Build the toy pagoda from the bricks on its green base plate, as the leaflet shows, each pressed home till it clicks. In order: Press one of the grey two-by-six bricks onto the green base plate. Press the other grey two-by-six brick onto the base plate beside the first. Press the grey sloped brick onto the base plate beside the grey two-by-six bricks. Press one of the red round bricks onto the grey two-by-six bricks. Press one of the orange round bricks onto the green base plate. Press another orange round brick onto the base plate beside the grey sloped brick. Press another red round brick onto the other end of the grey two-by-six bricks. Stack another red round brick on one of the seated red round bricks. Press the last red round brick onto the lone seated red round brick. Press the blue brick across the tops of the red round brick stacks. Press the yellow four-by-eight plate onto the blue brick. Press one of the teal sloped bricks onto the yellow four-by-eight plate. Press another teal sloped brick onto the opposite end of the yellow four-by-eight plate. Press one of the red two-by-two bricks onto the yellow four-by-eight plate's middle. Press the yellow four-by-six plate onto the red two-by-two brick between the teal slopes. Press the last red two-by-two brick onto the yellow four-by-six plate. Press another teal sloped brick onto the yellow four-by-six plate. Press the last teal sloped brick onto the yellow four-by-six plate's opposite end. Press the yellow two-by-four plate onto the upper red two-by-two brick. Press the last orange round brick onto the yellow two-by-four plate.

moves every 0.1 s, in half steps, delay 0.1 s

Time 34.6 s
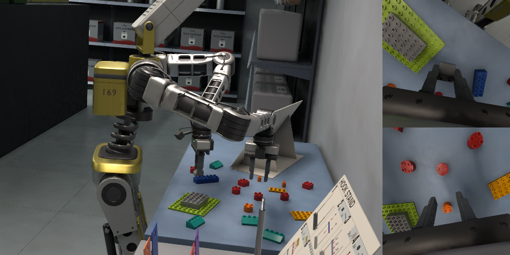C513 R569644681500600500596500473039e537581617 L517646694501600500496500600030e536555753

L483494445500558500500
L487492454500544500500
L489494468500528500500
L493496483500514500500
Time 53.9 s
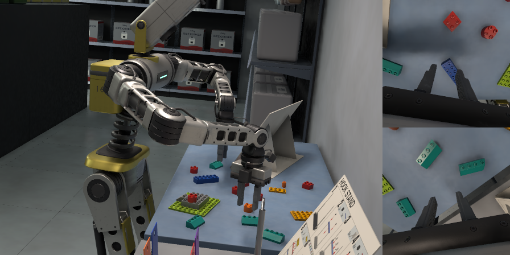C513 R556645621500600500584500446039e498578585 L539644738500600500467500405039e524573809

B500500566
B500500564
B500500557
B500500545
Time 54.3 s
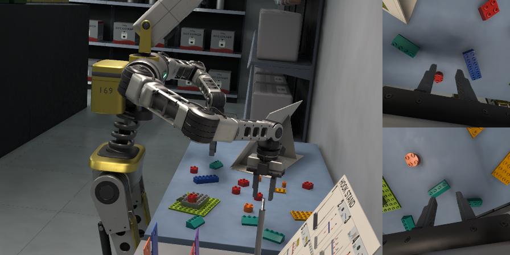C513 R568645640500600500592500461039e515578593 L531644753501600500484500401039e506573819

B500500530
B500500513
R499500498 L501500498
hold
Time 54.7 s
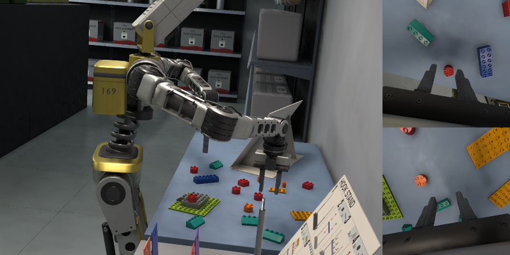C513 R573645652500600500596500470039e525578599 L525644760501600500494500400039e494573823

hold
R500500500
hold
hold
R501502527502502499500
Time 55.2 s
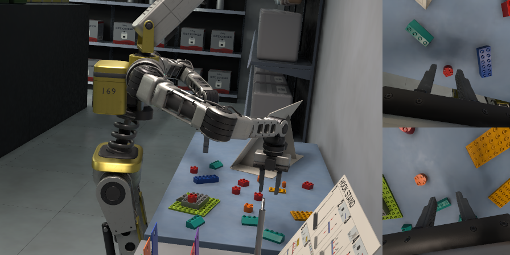C513 R573645651500600500595500470039e525578599 L526644759500600500494500400039e495573823

R504506559506504498500
R506508592512506497500
R506510612515508494500
R506512623519512493500
